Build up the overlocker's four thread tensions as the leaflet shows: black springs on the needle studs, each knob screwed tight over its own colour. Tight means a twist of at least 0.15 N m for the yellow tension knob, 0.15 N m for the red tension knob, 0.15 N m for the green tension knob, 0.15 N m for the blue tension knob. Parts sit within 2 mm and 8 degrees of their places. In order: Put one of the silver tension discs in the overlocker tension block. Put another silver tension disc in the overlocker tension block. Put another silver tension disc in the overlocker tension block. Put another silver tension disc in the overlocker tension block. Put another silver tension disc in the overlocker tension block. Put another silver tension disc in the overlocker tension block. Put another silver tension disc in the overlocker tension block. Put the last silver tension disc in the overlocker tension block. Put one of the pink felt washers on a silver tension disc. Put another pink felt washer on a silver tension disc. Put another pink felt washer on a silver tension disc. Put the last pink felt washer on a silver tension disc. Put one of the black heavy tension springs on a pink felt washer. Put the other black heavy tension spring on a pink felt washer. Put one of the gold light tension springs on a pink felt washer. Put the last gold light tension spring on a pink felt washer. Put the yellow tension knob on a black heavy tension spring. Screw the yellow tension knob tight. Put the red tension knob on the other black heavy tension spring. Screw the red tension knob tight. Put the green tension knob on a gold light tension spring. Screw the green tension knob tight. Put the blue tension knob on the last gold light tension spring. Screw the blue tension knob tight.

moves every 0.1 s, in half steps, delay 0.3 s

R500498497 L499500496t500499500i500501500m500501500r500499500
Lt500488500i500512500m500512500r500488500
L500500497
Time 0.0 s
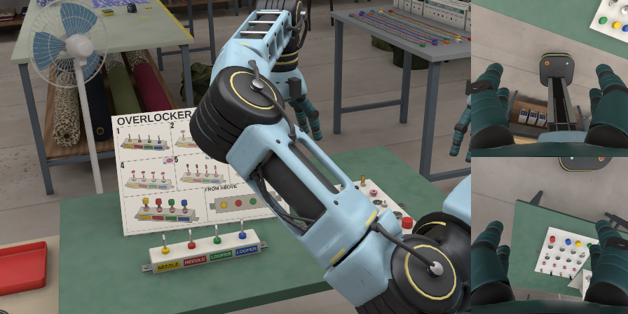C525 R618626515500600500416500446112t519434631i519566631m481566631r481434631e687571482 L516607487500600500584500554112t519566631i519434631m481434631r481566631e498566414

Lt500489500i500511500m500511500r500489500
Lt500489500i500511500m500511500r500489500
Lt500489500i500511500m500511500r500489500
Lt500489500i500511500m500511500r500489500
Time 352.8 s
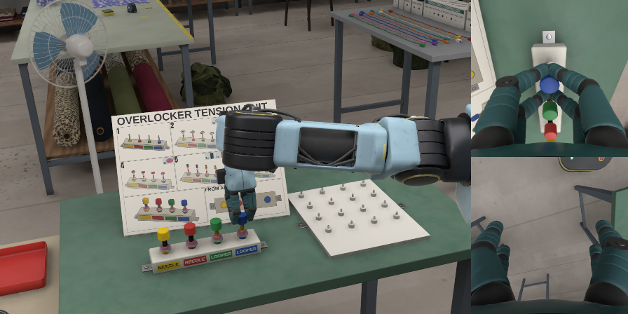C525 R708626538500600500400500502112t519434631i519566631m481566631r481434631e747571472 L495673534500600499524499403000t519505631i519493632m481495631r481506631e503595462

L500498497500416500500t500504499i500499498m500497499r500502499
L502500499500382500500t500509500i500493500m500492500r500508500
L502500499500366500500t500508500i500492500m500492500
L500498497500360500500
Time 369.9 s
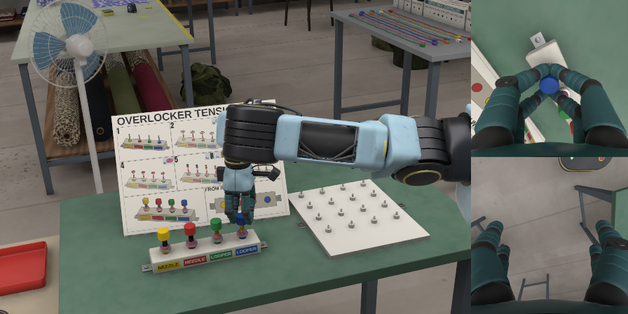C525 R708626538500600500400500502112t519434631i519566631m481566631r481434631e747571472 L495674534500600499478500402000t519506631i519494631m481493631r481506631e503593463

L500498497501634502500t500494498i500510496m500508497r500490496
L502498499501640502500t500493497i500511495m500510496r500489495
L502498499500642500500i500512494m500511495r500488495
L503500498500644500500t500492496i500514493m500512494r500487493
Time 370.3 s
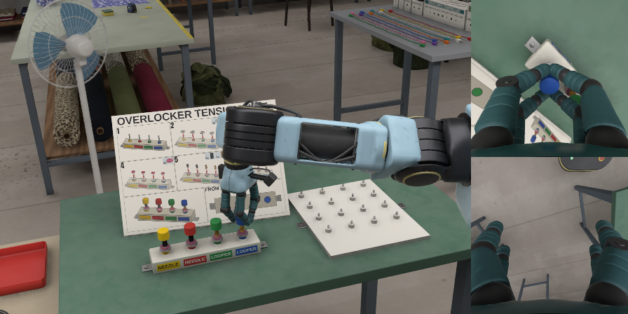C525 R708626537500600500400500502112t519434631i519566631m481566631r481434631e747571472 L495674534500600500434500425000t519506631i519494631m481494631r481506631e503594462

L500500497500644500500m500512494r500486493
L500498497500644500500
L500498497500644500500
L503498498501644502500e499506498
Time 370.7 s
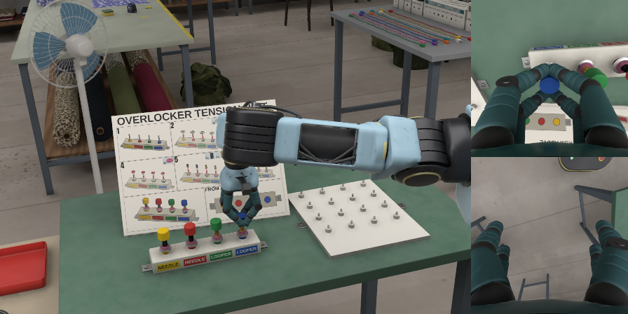C525 R708626538500600500400500502112t519434631i519566631m481566631r481434631e747571472 L495674534500600500401500514000t519505630i519494631m481494631r481506631e503594462

L502498499501642502500
L500498497500642500500
L500500497500644500500
L502500499502644499500
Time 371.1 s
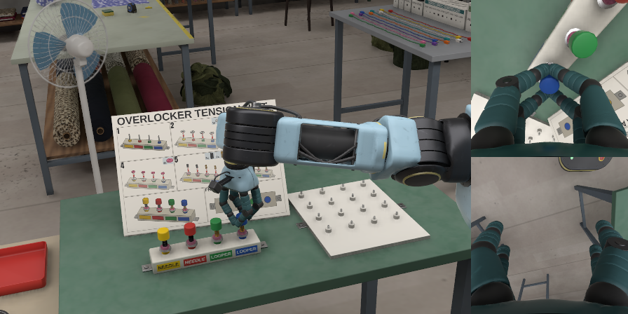C525 R708626538500600500400500502112t519434631i519566631m481566631r481434631e747571472 L495674534500600500447500585000t519505630i519494631m481494631r481506631e503594462

L502498499502644499500
L500498497502642499500
L500498497501642502500e499508498
L500500497501642502500
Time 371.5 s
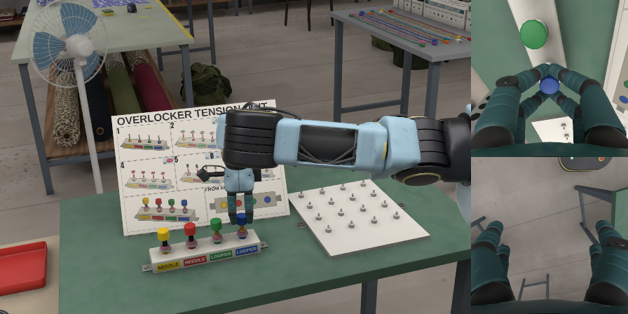C525 R708626538500600500400500502112t519434631i519566631m481566631r481434631e747571472 L495674534500600500532500595000t519505630i519494631m481494631r481506631e503594462

L502500499500644500500
L502498499500644500500
L502498499500644500500
L500498497502644499500
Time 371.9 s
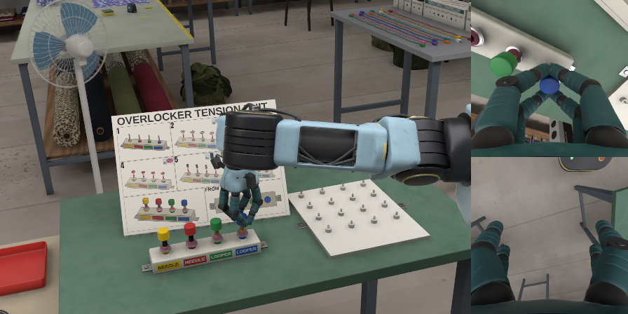C525 R708626538500600500400500502112t519434631i519566631m481566631r481434631e747571472 L495674534500600500589500546000t519505630i519494631m481494631r481506631e503595462

L500500497500644500500
L502500499500642500500
L502498499500638500500
L502498499500614500500e499508498
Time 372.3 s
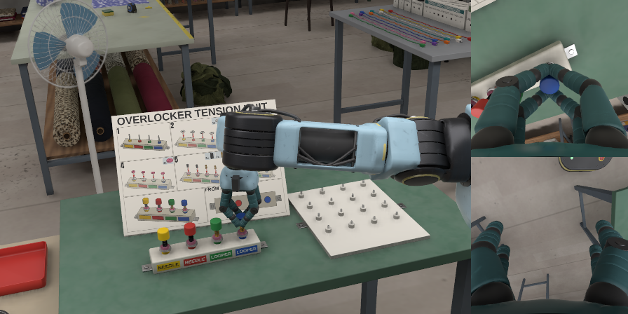C525 R708626538500600500400500502112t519434631i519566631m481566631r481434631e747571472 L495674534500600500592500461000t519505630i519494631m481494631r481506631e503595462

L500498497500582500500
L502500499500546500500
hold
L502498499500506500500t500495498i500510495m500508496r500490496
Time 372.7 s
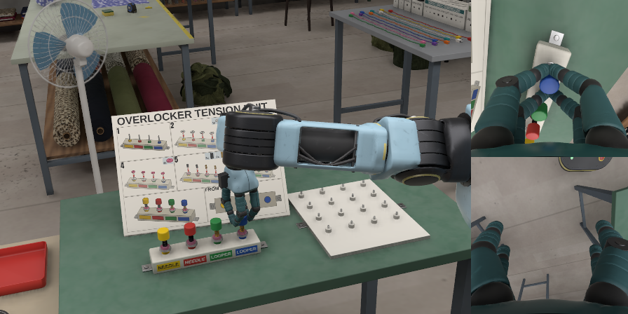C525 R708626537500600500400500502112t519434631i519566631m481566631r481434631e747571472 L495674534500600500533500406000t519505630i519494631m481494631r481506631e503596462

hold
hold
L500498497500482500500
L500498497500460500500t500500499i500504497m500502498r500497497
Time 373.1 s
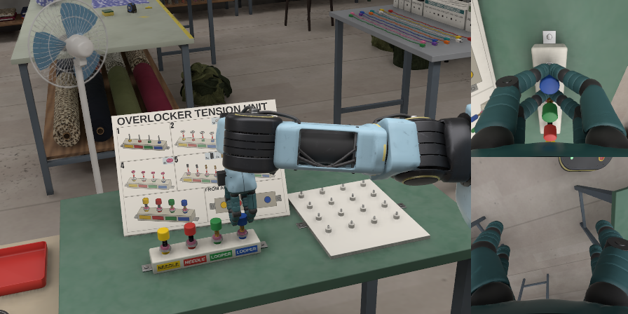C525 R708626537500600500400500502112t519434631i519566631m481566631r481434631e747571472 L495674534500600500524500403000t519505631i519494631m481494631r481506631e503596462

L500496497500428500500t500510500i500492499m500491500r500509499
L502494499500400500500t500515500i500484500m500484500r500517500
L502492499500382500500t500516501i500483501m500484501r500517501
L503492498500374500500
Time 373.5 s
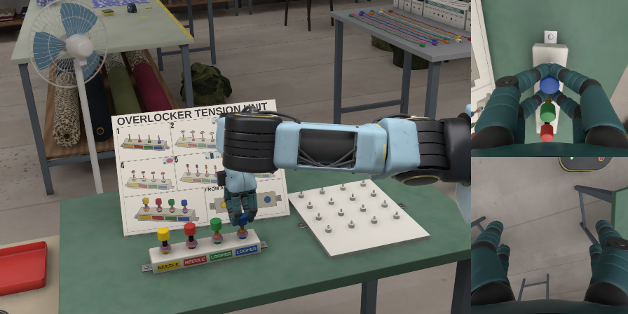C525 R708626538500600500400500502112t519434631i519566631m481566631r481434631e747571472 L495674534500600500544500410000t519508630i519493630m481492630r481507630e503596462

L502494496500372500500i500494500
L500496497500372500500
L500498497500374500500e499506498
L500500497500374500500
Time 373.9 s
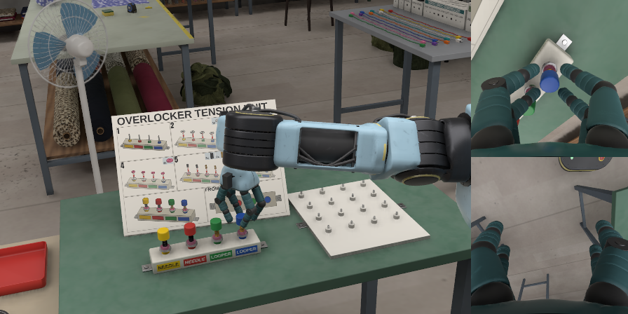C525 R708626538500600500400500502112t519434631i519566631m481566631r481434631e747571472 L495673534500600500593500464030t519523631i519477631m481477631r481523631e503595462

L502500499500374500500
L502500499500372500500
L502498499500372500500
L502498499500374500500
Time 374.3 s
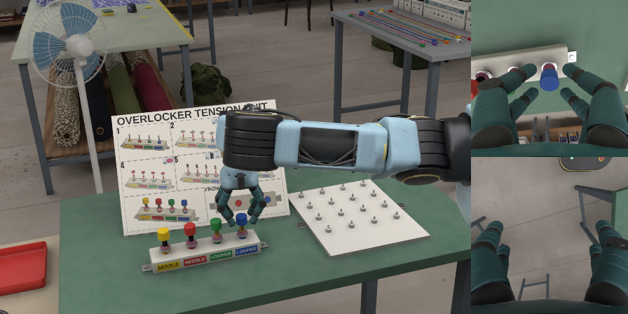C525 R708626538500600500400500502112t519434631i519566631m481566631r481434631e747571472 L495673534501600500595500531031t519524631i519476631m481477631r481524631e503595462

L500498497498374501500
L502498499498374501500
L507498500498372501500
L512500504500372500500
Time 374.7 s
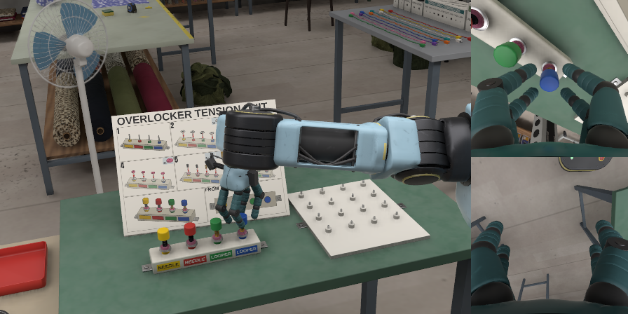C525 R708626538500600500400500502112t519434631i519566631m481566631r481434631e747571472 L495673534501600500546500589031t519524631i519476631m481476631r481524631e503594462

L513500508501374502500
L512502514500378500500e497514507
L510504515500396500500
L507504517500418500500t500494500i500505500m500506500r500494500
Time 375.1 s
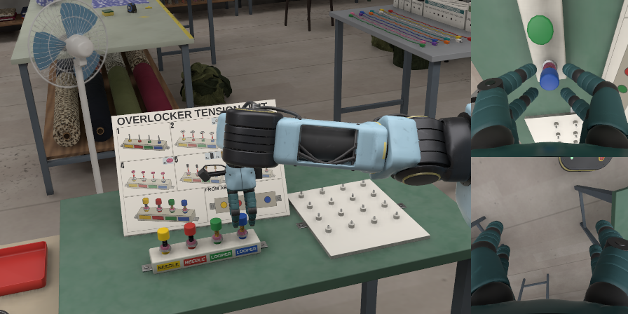C525 R708626538500600500400500502112t519434631i519566631m481566631r481434631e747571472 L496673535500600500461500592031t519524631i519476631m481476631r481524631e503594463

L505502511500452500500
L503500505500478500500t500494500i500505500r500494500
Li500505500m500506500r500494500
Lt500499500i500505500m500506500r500494500
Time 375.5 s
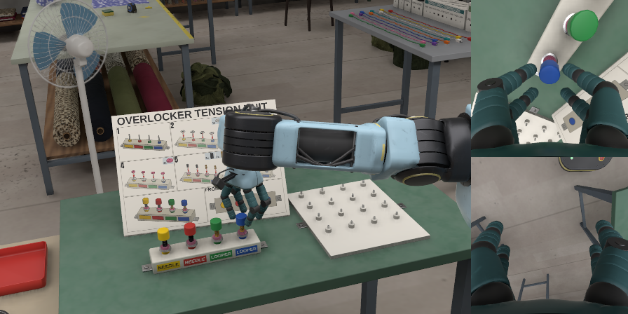C525 R708626538500600500400500502112t519434631i519566631m481566631r481434631e747571472 L497674538500600500421500561027t519521632i519478631m481479631r481522631e502597465

Li500500499m500506500r500494500
Li500499500m500506500r500494500
Lm500506500r500494500
Lm500506500r500494500
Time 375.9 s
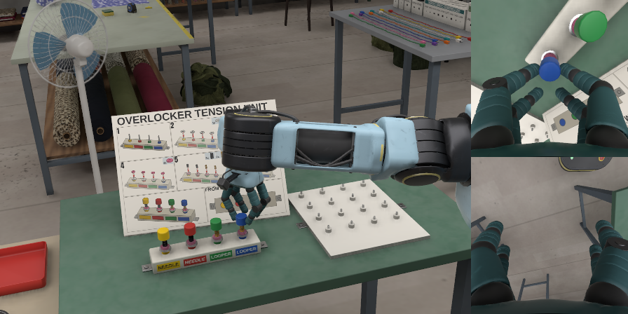C525 R708626537500600500400500502112t519434631i519566631m481566631r481434631e747571472 L497674538500600500418500557022t519519632i519482631m481486631r481514631e502597465

Lm500506500r500494500
Lt500493498i500508498m500506497r500493497
Lt500484494i500521492m500517490r500482490
Lt500477489i500531484m500528481r500472480
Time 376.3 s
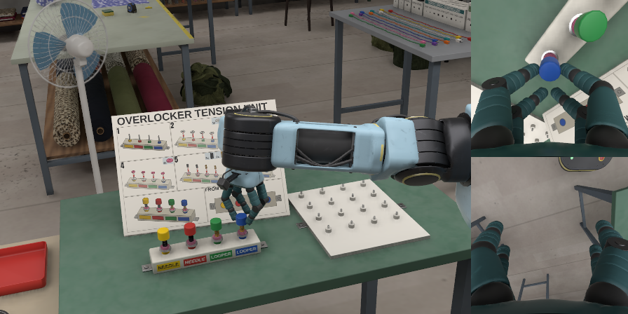C525 R708626538500600500400500502112t519434631i519566631m481566631r481434631e747571472 L497674538500600500418500557023t519519632i519480631m481493632r481507632e502597465

Lt500476488i500533481m500530479r500470478
Lt500476488i500534481
hold
hold
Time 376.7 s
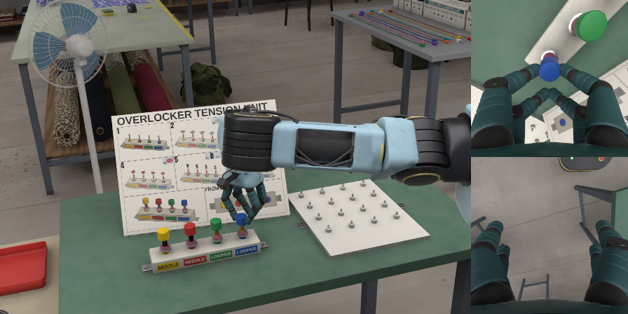C525 R708626538500600500400500502112t519434631i519566631m481566631r481434631e747571472 L497674538500600500418500557017t519517631i519483631m481495630r481504630e502597465

L505498494500528500500
L509498489500558500500
L511498488501580502500
L510498486501588502500
L509498484500588500500
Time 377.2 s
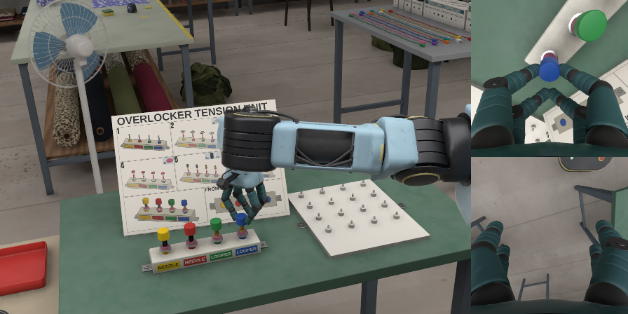C525 R708626538500600500400500502112t519434631i519566631m481566631r481434631e747571472 L498674538501600500427501568017t519516631i519483631m481495630r481504630e503597465

L506498484500588500500
L505498482500588500500
L502498482500588500500
L500498483500588500500
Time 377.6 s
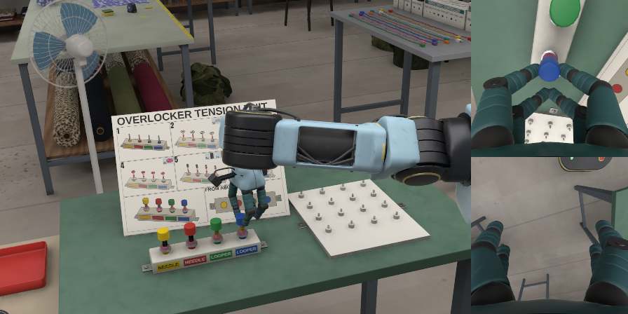C525 R708626538500600500400500502112t519434631i519566631m481566631r481434631e747571472 L499674536500600500472500596017t519516631i519483631m481495630r481504630e503595463

L499496484500586500500
L497496485500574500500e501502487
L496498488500560500500e500502490
L498498490500550500500
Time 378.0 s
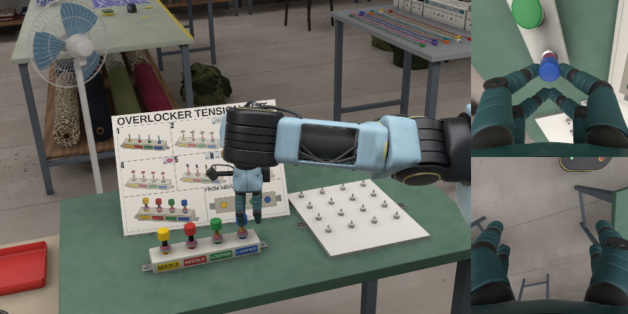C525 R708626538500600500400500502112t519434631i519566631m481566631r481434631e747571472 L499674534500600500519500598017t519516631i519483631m481495630r481504630e503593461

L496498491501546502500
L496498491500546500500
L494496492502546499500
L494496492502546499500
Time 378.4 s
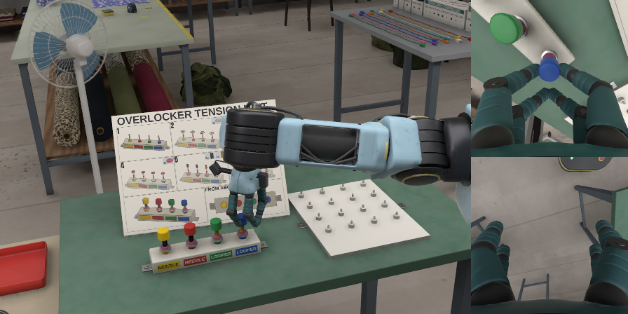C525 R708626538500600500400500502112t519434631i519566631m481566631r481434631e747571472 L499674532500600500557500582017t520516631i519483631m481495630r481504630e503593460

L494498492501546502500
L495498493501546502500
L494498495500546500500
L494496495500546500500
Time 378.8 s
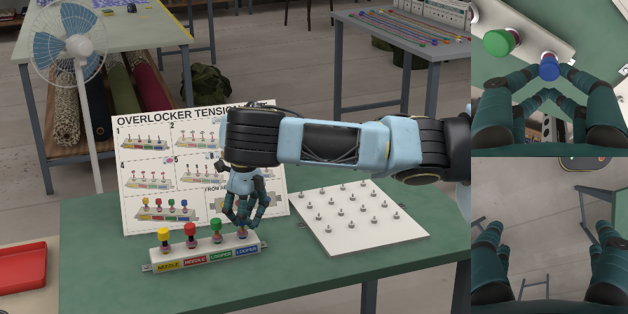C525 R708626538500600500400500502112t519434631i519566631m481566631r481434631e747571472 L498674531500600500578500563017t520516631i519483631m481495630r481504630e504592459

L494496495500546500500
L492498496500548500500t498477489i501534480
L492498496502546499500
L495498496503534500500i501534480
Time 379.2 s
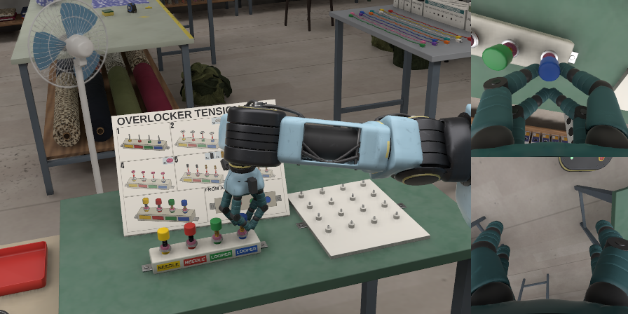C525 R708626538500600500400500502112t519434631i519566631m481566631r481434631e747571472 L497674530500600499591500543017t520516631i519483631m481495630r481504630e504592459

L498498497503522500500i501534480
L499496498500514500500i501534480
L499496498500512500500i501534480
L499496498500510500500i502534480
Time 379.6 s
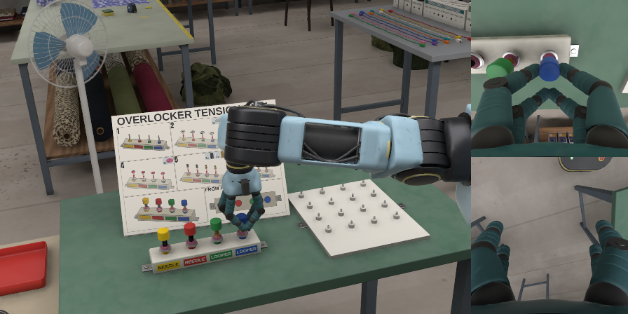C525 R708626538500600500400500502112t519434631i519566631m481566631r481434631e747571472 L496674530500600500598500520017t520516631i519483631m481495630r481504630e504592458

L499498498500510500500i502534480
L499498498500508500500i502534480
L499498498500508500500i502534480
Li502534480
